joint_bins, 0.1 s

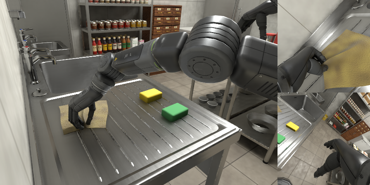R joints 127 17 -81 99 -93 98 -99, 437 8 1167, 0 0 -100, 100 0 0, 96, tips 15 -12 123, 21 106 124, 4 106 125, -13 107 122, -28 104 102. L joints -62 142 20 48 104 -56 83, 601 596 910, 0 0 -100, -24 -97 -1, 7, tips 15 -35 125, 21 -56 125, 4 -58 125, -12 -56 122, -28 -58 109. Torso joints 243. Camera 66 716 1281, 76 -48 -44, -53 -85 2

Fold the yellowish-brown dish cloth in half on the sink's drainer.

128 128 128 128 128 128 128 255 128 128 128 128 128 128 128 128 128 128 128 128 128 128 128 128 128 128 128 128 128 128 8 129 126 127 128 130 128 128 128 128 128 130 128 128 130 128 128
